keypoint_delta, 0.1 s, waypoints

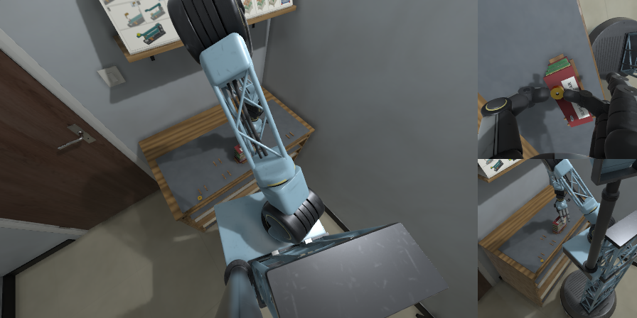R 76 790 605, 1 100 0, 13 0 -99, 23, tips 0 -26 158, 30 97 176, 0 20 160, -30 102 174. Base. Camera 1736, 0 86 50, 100 0 0

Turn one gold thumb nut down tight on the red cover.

R500500499472501498527500504t500498500i500523485m500505500r500521484 B500500501
